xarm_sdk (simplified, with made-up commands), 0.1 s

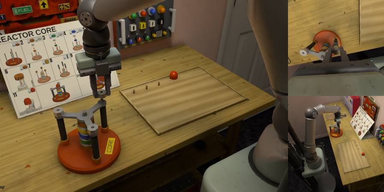R 410 353 1032, 0 0 -100, -15 -99 0, 25. Base. Camera -211 582 1479, 70 -42 -58, -51 -86 1
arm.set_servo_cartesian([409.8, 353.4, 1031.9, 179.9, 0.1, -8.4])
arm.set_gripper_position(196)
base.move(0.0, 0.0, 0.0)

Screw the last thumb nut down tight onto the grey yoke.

arm.set_servo_cartesian([410.3, 355.2, 1029.2, 180.1, 0.0, -8.5])
arm.set_gripper_position(103)
base.move(0.0, -0.2, 0.0)
